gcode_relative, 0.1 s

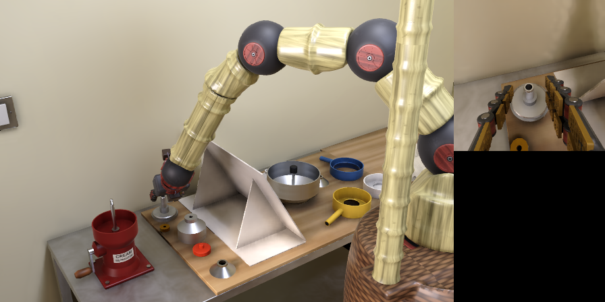R 750 352 875, 75 -7 -66, -9 -100 0, 50. Camera -569 737 1656, 82 -37 -43, -43 -90 -3

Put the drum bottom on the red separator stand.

G91 G1 X3.0 Y-0.3 Z-4.9
